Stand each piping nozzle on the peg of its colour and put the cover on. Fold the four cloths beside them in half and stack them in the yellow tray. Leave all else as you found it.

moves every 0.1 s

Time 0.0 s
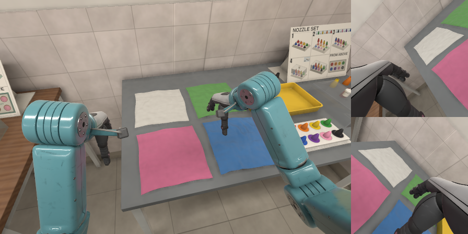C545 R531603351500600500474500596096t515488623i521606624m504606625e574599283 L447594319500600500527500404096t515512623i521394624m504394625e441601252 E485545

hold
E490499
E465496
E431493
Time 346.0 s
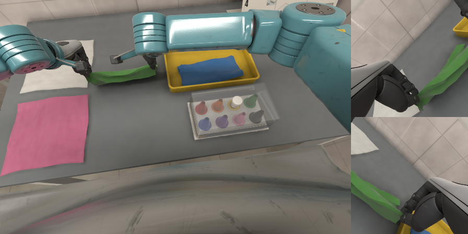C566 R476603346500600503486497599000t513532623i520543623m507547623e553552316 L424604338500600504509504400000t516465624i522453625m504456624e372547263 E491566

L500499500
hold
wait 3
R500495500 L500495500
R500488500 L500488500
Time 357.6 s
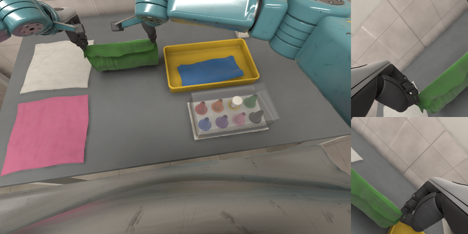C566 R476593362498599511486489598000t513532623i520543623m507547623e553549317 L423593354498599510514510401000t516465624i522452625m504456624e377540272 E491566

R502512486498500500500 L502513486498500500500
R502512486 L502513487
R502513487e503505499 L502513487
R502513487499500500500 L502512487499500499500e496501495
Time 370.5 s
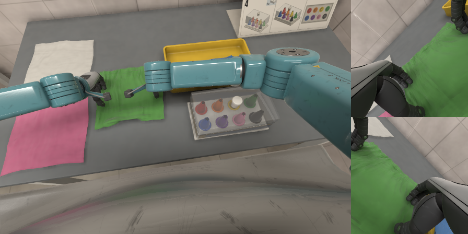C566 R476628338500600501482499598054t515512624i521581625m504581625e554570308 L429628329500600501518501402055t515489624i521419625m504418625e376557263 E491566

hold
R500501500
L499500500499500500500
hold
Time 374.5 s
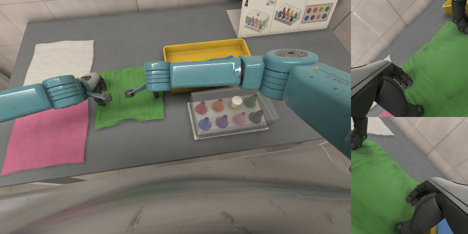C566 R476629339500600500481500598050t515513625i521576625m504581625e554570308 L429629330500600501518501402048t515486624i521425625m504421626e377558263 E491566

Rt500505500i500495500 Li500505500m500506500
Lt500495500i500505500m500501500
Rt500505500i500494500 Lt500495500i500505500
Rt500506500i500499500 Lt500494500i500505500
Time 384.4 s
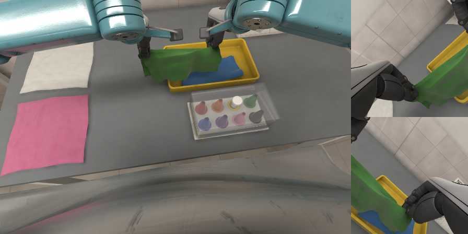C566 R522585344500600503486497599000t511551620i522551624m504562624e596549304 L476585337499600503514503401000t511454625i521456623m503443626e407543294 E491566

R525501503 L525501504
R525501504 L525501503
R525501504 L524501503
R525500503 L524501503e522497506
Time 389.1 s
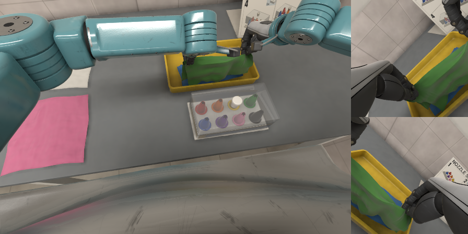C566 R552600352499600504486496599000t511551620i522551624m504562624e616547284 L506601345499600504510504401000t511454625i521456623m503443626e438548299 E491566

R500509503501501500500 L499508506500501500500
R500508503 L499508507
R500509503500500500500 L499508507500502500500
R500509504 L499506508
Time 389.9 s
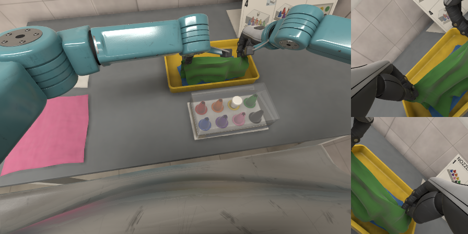C566 R551607356499600504486495599000t511551620i522551624m504562624e614550286 L505607351499600504506504400000t511454625i521456623m503443626e439551298 E491566

R499505507 L499506508
R499506507 L499506508500501500500
R499506507 L499506508
R499506507 L498507507
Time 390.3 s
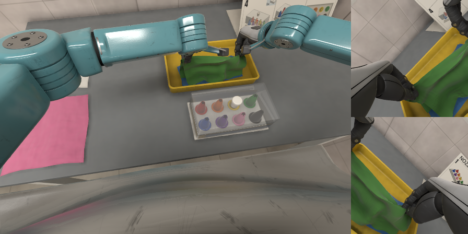C566 R551609359499600504486496599000t511551620i522551624m504562624e612552288 L505609354499600504506504400000t511454625i521456623m503443626e440552297 E491566

R499507507 L499507507
R499507507 L499506508
R499507507 L499506508
R499506507 L499506508500501499500
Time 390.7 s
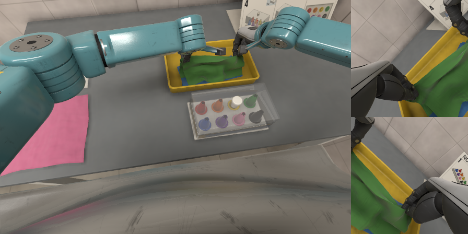C566 R550612362499600504486496599000t511551620i522551624m504562624e610553290 L504612357499600504506504400000t511454625i521456623m503443626e442553297 E491566

R499506507 L499506507
R499506507 L499506507
R500506506 L499506507
R500505505 L499505506
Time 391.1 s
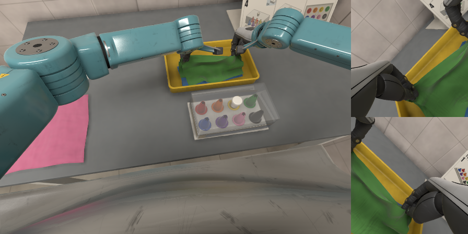C566 R550615365499600504486496599000t511551620i522551624m504562624e608555291 L504615361500600504505504400000t511454625i521456623m503443626e443555296 E491566

R499504504 L499504505501500500500
R499503503 L499503503
hold
L500500501
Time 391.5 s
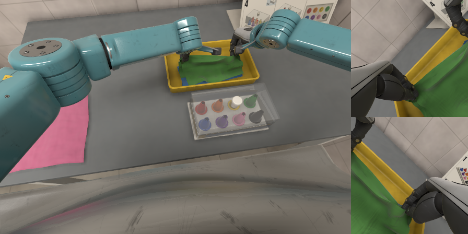C566 R550616367499600504486496599000t511551620i522551624m504562624e607556292 L504616362500600505505505400000t511454625i521456623m503443626e444555296 E491566

hold
hold
L500503502
L500506503
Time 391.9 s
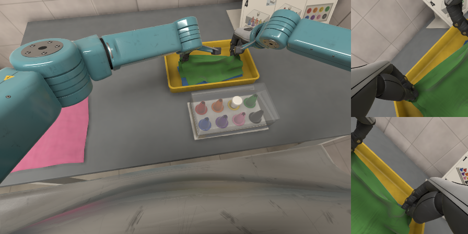C566 R550616367499600504486495599000t511551620i522551624m504562624e607556292 L504617363500600505505505400000t511454625i521456623m503443626e444555296 E491566

L499509505
L498510506
L499509505
L500506503
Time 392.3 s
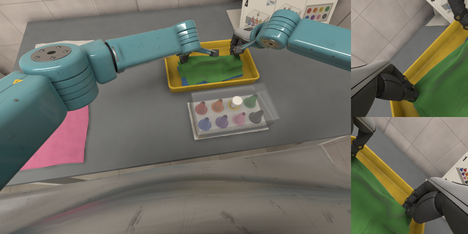C566 R550616367499600504486495599000t511551620i522551624m504562624e607556292 L504621365500600504505504400000t511454624i521456623m503443626e447557295 E491566

L500503502
L499501501
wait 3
Lt508467484m502515493
Lt506480491i499506496m501507496
Lt504506499i501486502m501493498
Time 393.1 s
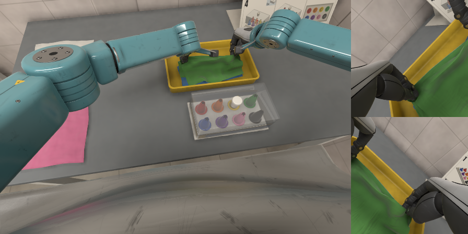C566 R550616367499600504486495599000t511551620i522551624m504562624e607556292 L503621365500600505505505400000t512454625i521456623m504443626e447557295 E491566

Lt503524501i500471503m500485499
Lt504525501i499472502m501483500
Lt502525500i499477500m500486500
Lt501511499i498485499m500493499
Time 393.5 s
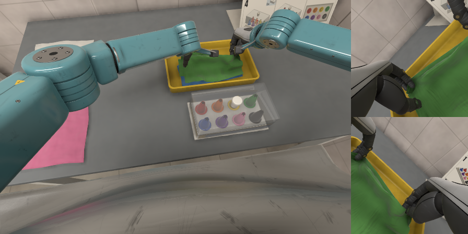C566 R549616367499600504486495599000t511551620i522551624m504562624e607556292 L504621365500600505504505400035t515477625i522430625m504424626e447557295 E491566

Li498488499
Lt500501500m501501499
Li498493500m501503499
Lm501505499
Lm500506500
Li499495501m500507500
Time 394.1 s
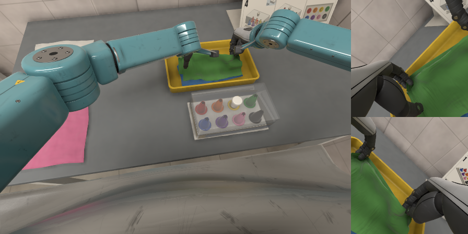C566 R549616367499600505486495599000t511551620i522551624m504562624e607556292 L504621365500600505504505400045t515482624i521423624m504419625e447557295 E491566

Lm500508500
Li499496501m501508499
Lm501507499
Li498498501
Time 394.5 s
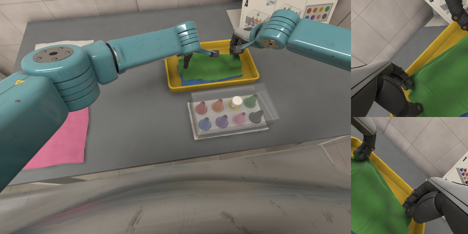C566 R549616367499600505486495599000t511551620i522551624m504562624e607556292 L504621365500600505504505400042t515482624i521423625m504425625e447557295 E491566

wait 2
Li498497500
L498499501i498497500
L499497500m501502499
L499494498499499501500i498497500
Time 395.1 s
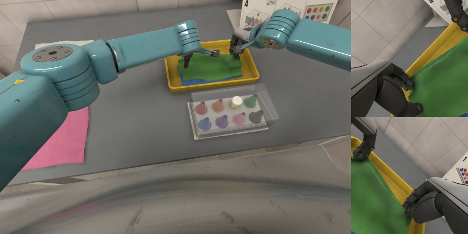C566 R549616367499600505486495599000t511551620i522551624m504562624e607556292 L504620365500600504504504400041t515482624i521424626m504427625e447557295 E491566

L500491497
L501489497m500501500
L502490498i499498500e498492503
L502492498
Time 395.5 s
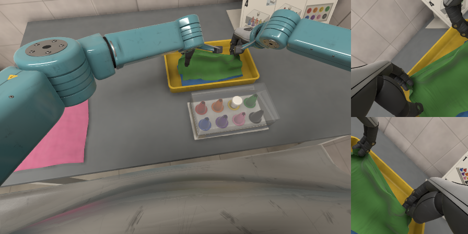C566 R550616367499600504486495599000t511551620i522551624m504562624e607556292 L505616363499600504504504400041t515482624i521424626m504426625e446555296 E491566

L502493498499500500500m501500500
hold
L500498499
Li499499500
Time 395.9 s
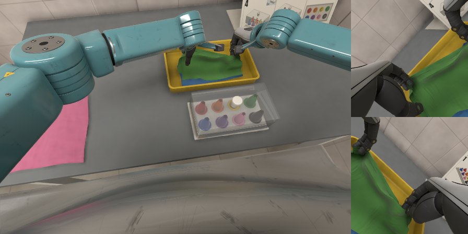C566 R550616367499600504486495599000t511551620i522551624m504562624e607556292 L505614363499600503504503400042t515482624i521424626m505426625e446553296 E491566

hold
Li500500499m500499500
Li500501500m500488500
Lm500484502
Li500501500m500484501
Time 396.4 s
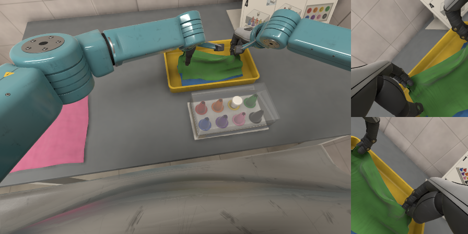C566 R550616367499600504486495599000t511551620i522551624m504562624e607556292 L505614363499600503504503400048t515482624i521424626m504413626e446553296 E491566

Lm500485500
hold
Lm500494499
hold
hold
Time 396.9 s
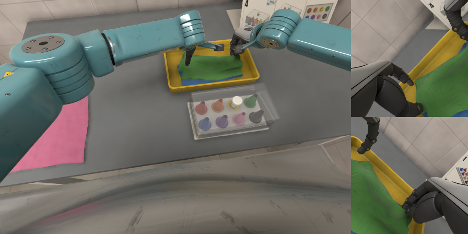C566 R550616367499600504486495599000t511551620i522551624m504562624e607556292 L505614363499600503504503400053t515482624i521425625m504401626e446553296 E491566

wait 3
R498500500 L498500500 B500498500
R495500499 L495500500 B500496500
R493500499 L493500500 B500493500
R491500499 L491500499 B500491500
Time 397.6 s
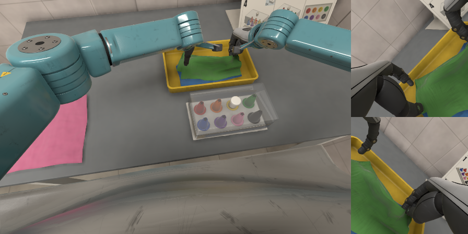C566 R548616366499600504486495599000t511551620i522551624m504562624e607556292 L504614363500600503504503400053t515482624i521425625m504401626e444553297 E491566

R490500499 L490500498 B500489500
R488500498 L488500498 B500488500
R487500498e494500506 L486500498 B500487500
R485500498 L485500498 B500486500
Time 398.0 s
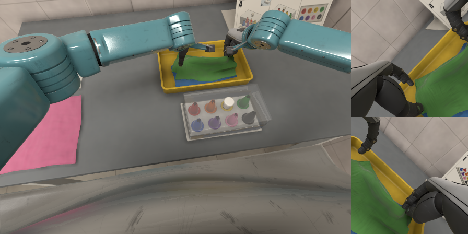C566 R543616366499600504486495599000t511551620i522551624m504562624e604557294 L498614362500600503504503400053t515482624i521425625m504401626e438554297 E491566

R485500498 L485500498 B500485500
R485500497 L485500498 B500485500
R485500497 L485501498 B500486500
R486500498 L486500498 B500486500
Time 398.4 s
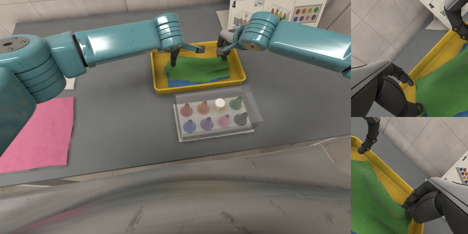C566 R537616365499600504486495599000t511551620i522551624m504562624e600559296 L492614361499600503504503400053t515482624i521425625m504401626e431554297 E491566

R486500498 L487500498 B500487500
R489500498 L489500498e488497500 B500489500
R490500498 L490500498 B500491500
R492500499 L492500499 B500493500
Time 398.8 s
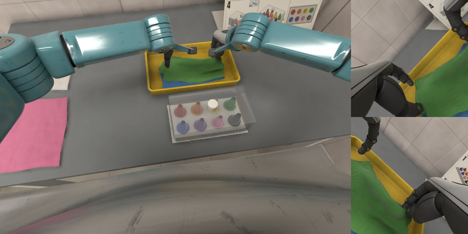C566 R531616364499600504486495599000t511551620i522551624m504562624e597560298 L487614360499600503504503400053t515482624i521425625m504401626e426553296 E491566

R495500500 L494500499 B500495500
R497500500 B500497500
L499500500
hold
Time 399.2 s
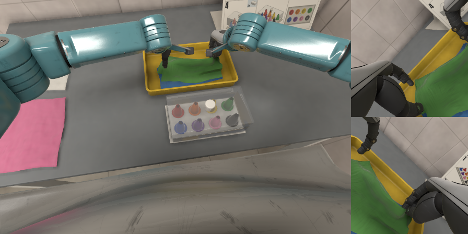C566 R530616364499600504486495599000t511551620i522551624m504562624e596560299 L485614360499600503504503400053t515482624i521425625m504401626e424553296 E491566

hold
hold
hold
L501501503t500499500i500501500m500505500
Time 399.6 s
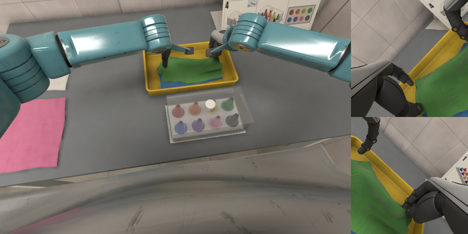C566 R530616364499600504486495599000t511551620i522551624m504562624e596560299 L485614360499600503504503400053t515482624i521425625m504401626e424553296 E491566

L502502506499499500500m500510500
L504503508m500512500
L505503510499499500500m500512500
L506504512m500512500
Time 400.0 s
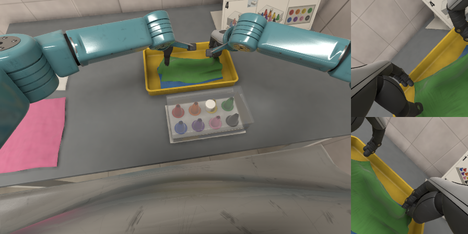C566 R530616364499600504486495599000t511551620i522551624m504562624e596560299 L487615364499600501506501400045t515481624i521426625m504415626e429554297 E491566

L506504512499498500500m500512500
L506505511t500494499i500505499m500500499
L505507510499498499500t500499500i501500500m500502500
L503509508t500499500i500501500m500502500
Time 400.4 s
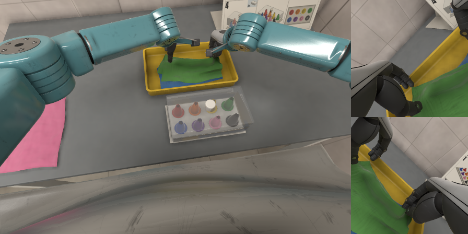C566 R530616364499600504486495599000t511551620i522551624m504562624e596560299 L489618368500600500508500400038t515478624i521429625m504420625e436554297 E491566

L502511505t501492498i500505499m500507499
L502512503500500500500t500502500i500498500m500504500
L501513503
L501512502499500500500
